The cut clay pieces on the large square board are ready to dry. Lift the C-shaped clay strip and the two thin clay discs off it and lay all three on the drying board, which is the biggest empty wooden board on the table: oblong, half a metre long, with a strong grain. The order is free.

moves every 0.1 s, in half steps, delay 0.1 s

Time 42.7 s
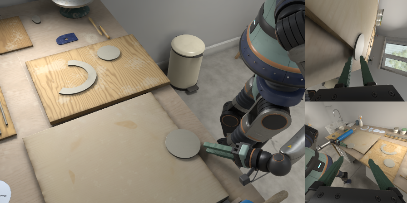C547 R543628545481551416410524536080e601649615 L557722404422538550457410503023e655684422

L500514500
L500506500
hold
hold
L490502506
L483502512
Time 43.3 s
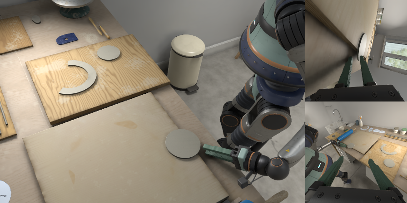C547 R543628545481551416410524536080e601649615 L557725404422537551458409503023e653686422

L471500518
L466500521500500500496
L469500519
L478498513
L490494508500500500496
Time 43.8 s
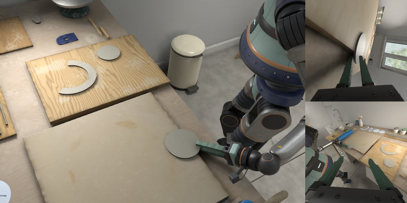C547 R543628545481551416410524536080e601649615 L550725408422538551458409503019e651687422

L495488503
L500486500500500500496
L500486498
L500486500500500500497
L500488500
